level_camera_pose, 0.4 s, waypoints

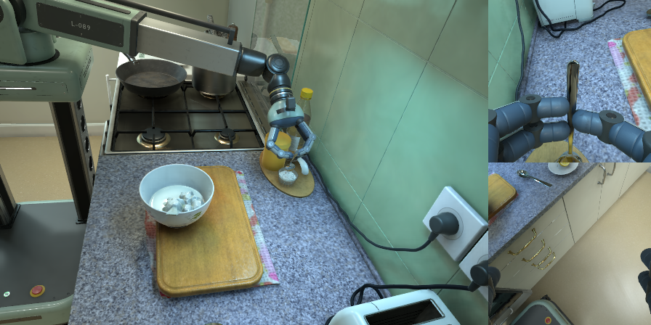R -594 250 342, 57 78 -25, -52 10 -85, 126, tips 0 -75 146, 12 74 147, -12 74 147. L 182 473 654, 24 58 -78, -97 20 -15, 1, tips 0 11 129, 12 -8 130, -12 -7 131. Camera 600, 8 61 79, 99 -12 0
R351562335557578475448510415126t500500500i500500500m500500500 L546618414524558422403520485001t500500500i500500500m500500500

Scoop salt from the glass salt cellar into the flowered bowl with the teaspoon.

R351563335 L546623415524556421403521485000t500499499i500502499m500502499
